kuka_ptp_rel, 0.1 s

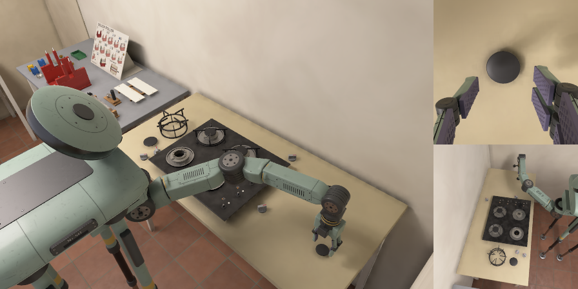R joints 25 101 92 56 80 95 -82, 621 -530 884, 0 1 -100, 1 -100 -1, 61. Torso joints 615. Base. Camera -51 -806 1972, 48 58 -66, 72 -69 -8

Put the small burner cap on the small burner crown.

; hold
